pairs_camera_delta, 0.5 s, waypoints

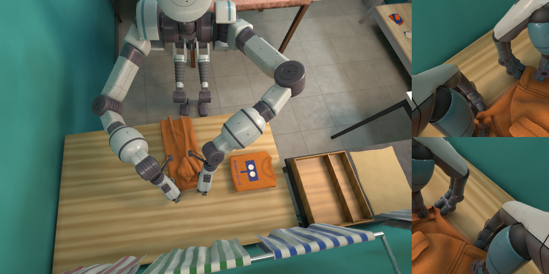R -157 273 972, 4 26 96, 51 82 -24, 20, tips 21 37 153, 30 77 155, 6 78 154. L -25 245 986, -13 30 95, 6 -95 31, 20, tips 21 -37 153, 30 -79 155, 6 -76 154. Base. Camera 1814, 3 -33 -94

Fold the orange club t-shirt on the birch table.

R: position x=-1 y=-4 z=+5 rotation rx=+0.1 ry=+0.1 rz=+0.0 grip=-16 thumb thumb_x=+0 thumb_y=+7 thumb_z=+1 index index_x=+0 index_y=-10 index_z=+0 middle middle_x=+0 middle_y=-9 middle_z=+0 | L: position x=-2 y=-5 z=+4 grip=-20 thumb thumb_x=+0 thumb_y=-9 thumb_z=+1 index index_x=+0 index_y=+10 index_z=+0 middle middle_x=+0 middle_y=+9 middle_z=+0
